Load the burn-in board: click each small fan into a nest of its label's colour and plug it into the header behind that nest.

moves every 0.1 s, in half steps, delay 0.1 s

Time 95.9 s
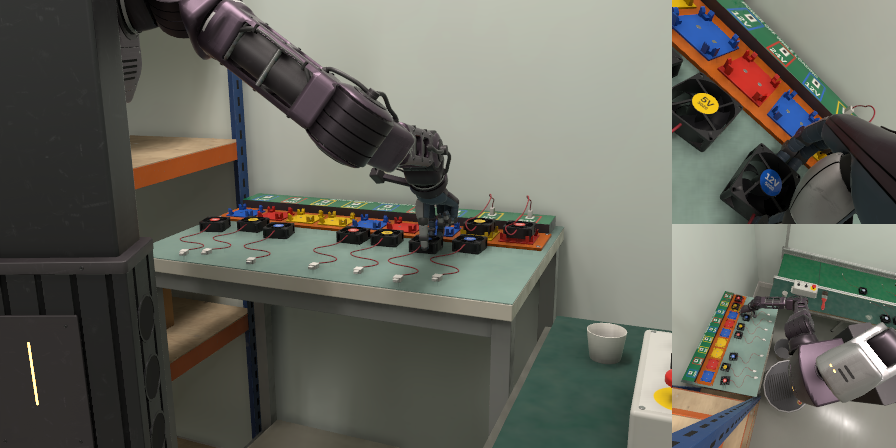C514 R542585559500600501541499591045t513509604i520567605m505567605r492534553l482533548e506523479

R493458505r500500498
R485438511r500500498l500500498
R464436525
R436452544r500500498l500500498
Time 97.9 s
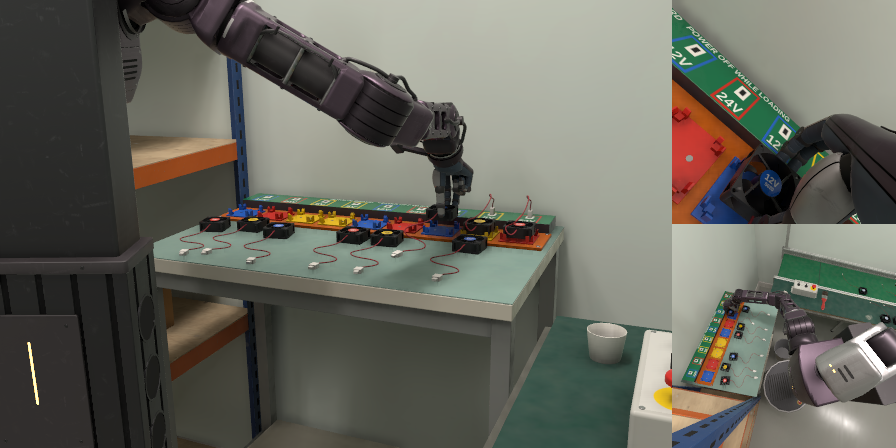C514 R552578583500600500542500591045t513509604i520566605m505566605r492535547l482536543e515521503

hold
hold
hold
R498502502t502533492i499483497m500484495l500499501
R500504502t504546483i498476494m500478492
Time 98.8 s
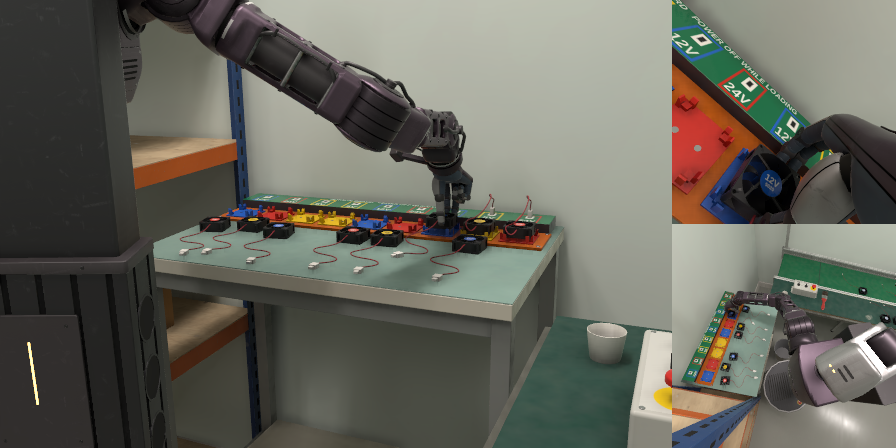C514 R552581583500600500542500591043t512510605i519566605m506566605r492536547l481535543e514522503

R498518500
R498522502t506550478i498471491m498473490
R498530500
R498538500
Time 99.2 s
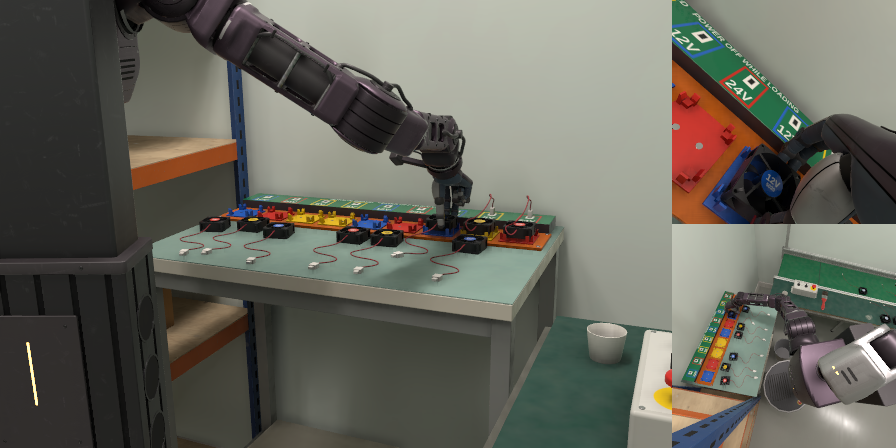C514 R552582583501600501542499591043t512509604i519565605m505565605r491536547l481535543e513523505

R498538500
hold
hold
R499534496
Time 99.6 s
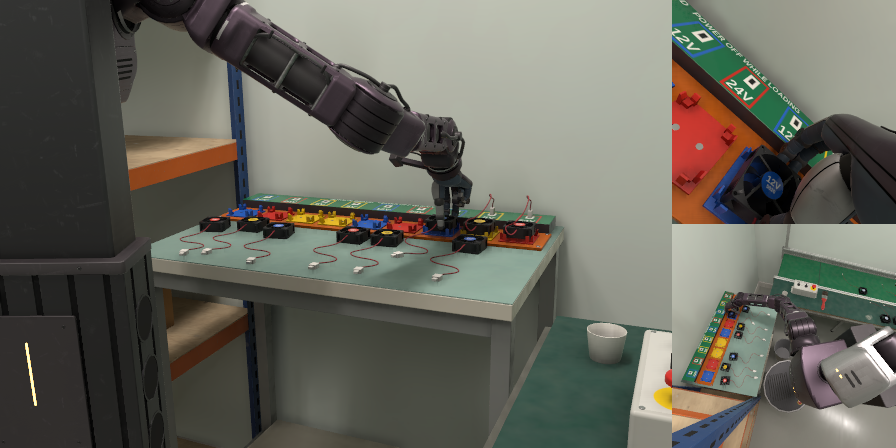C514 R552582584501600501542498591043t512507604i519563605m505563604r491536547l481535543e513524506

R497524495
R497512495
R496504497
R496498497
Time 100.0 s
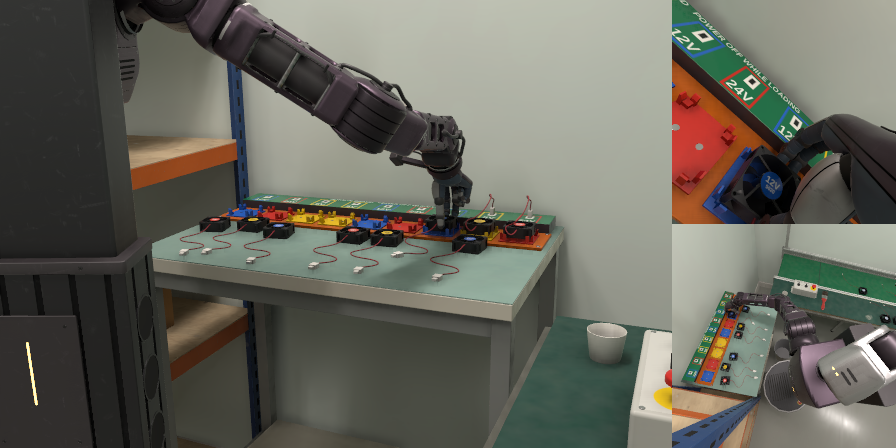C514 R552582584500600500542500591043t512508604i519563605m505564605r491536547l481535543e514523504

R496498497
R496498497
hold
hold
Rt505548483i498476494m500477492l501500501
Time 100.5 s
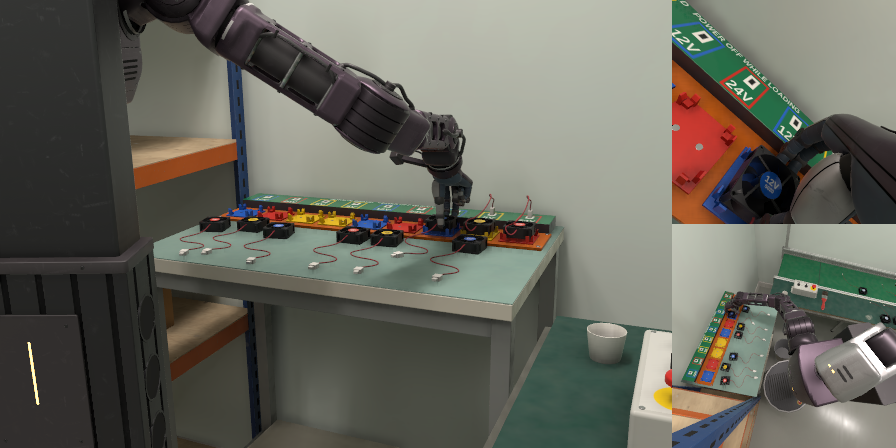C514 R552581584500600500542500591043t512508604i519564605m505564605r491536547l481535543e514523504

R498500498t502529495i499490499m500490498r500500502l501499502
Rt501503500i500506500m500506500r501497505l501499504
Rt500493500i500512500m500512500r501498507l501498506
Rt500492499i500512499m500512499
Rt500492500r500500504
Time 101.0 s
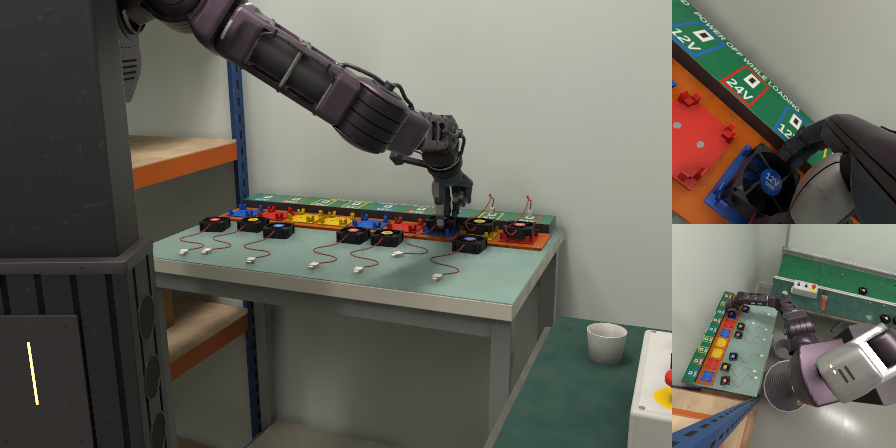C514 R552582583500600500542500591059t512504604i520575606m505575605r492534554l482532549e514523504

Rt500497500i500502500m500502500l500500501
Rt500500501i500499500
Rt500502500
Rm500499500
R498498502
R498494502
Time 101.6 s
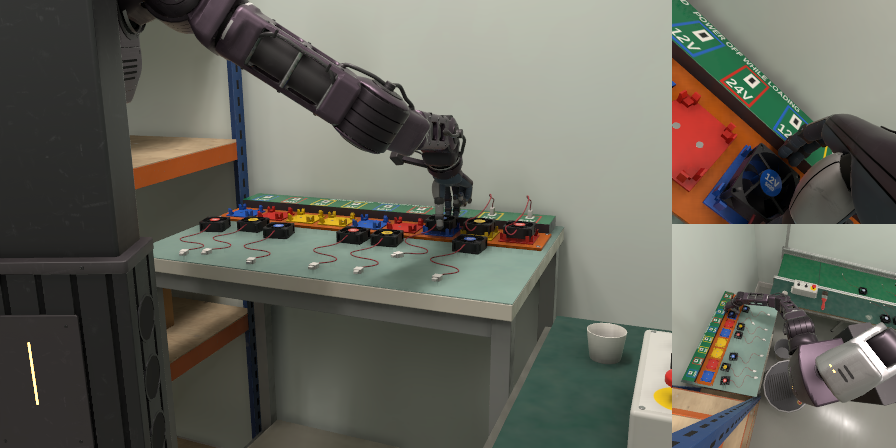C514 R552581583500600500542500591062t512502604i520576605m505577605r492534556l482532550e514523504

R498488500
R496478499
R496470499
R498464500
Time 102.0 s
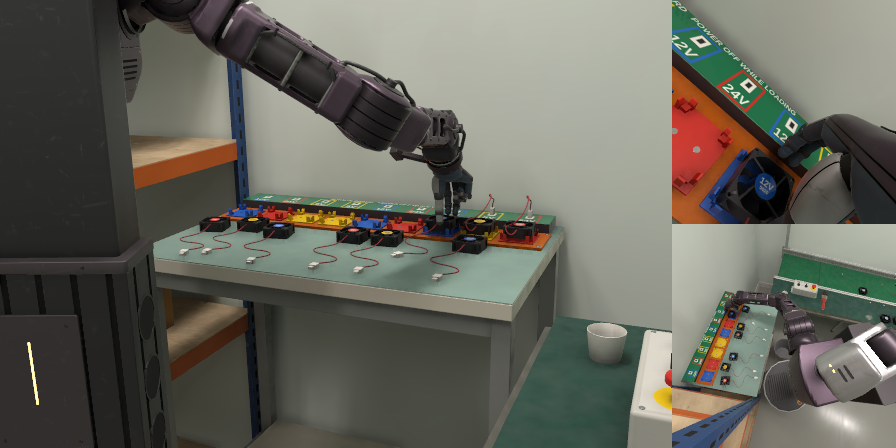C514 R552578583500600500542500591062t512502604i520576605m505577605r492534556l482532550e515521502

R498466500
R498472500
R498484500
hold
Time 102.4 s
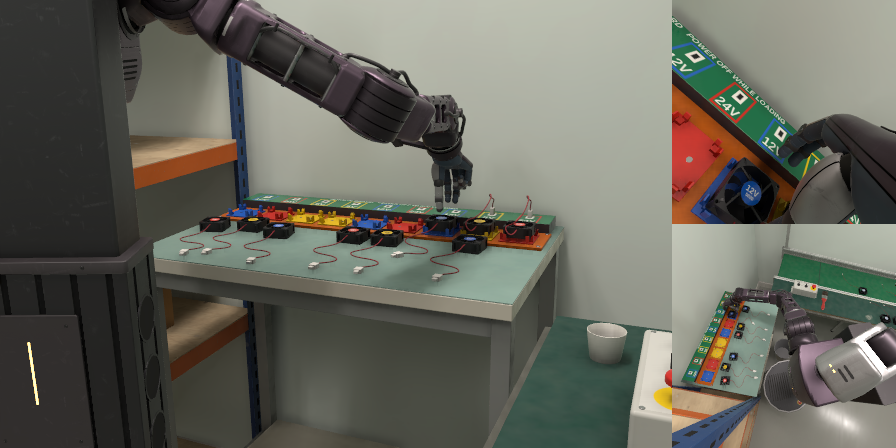C514 R552572583500600500542500591062t512502604i520576605m505577605r492534556l482532550e516519501

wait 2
Rt500499500i500501500m500499500
Rt500497500i498504500m499489497
Rt500492500i496508500m499473486
Rt500489499i494510499m500464467
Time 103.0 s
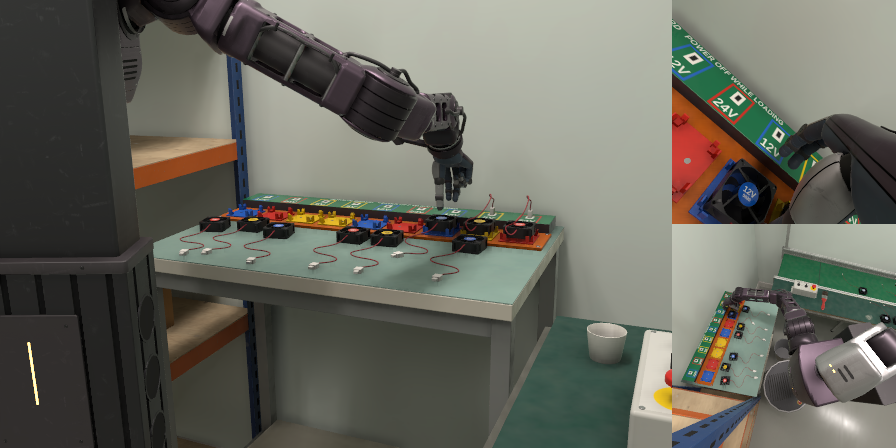C514 R552572583500600500542500591061t512499605i518581605m505563601r492534556l482532550e516518501

Rt500491499i495508499m501474463
Rm501488474
hold
Rm500499496
